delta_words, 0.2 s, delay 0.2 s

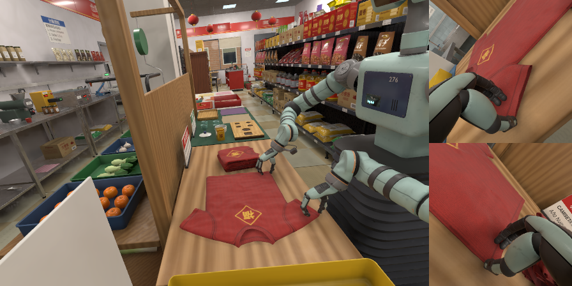R 191 499 822, 0 100 0, -100 0 -3, 29, tips 13 18 105, 18 60 106, 3 60 105. L 284 500 547, -1 100 0, 100 1 3, 29, tips 13 -18 105, 18 -60 106, 4 -60 105. Base. Camera 1333, -4 37 93, 99 10 0

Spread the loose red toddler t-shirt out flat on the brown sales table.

R down 4 tipaway 0 open 1t500500500i500501500m500500500 L down 2 tipaway 0 open 1t500500500i500499500m500501500 B500500500
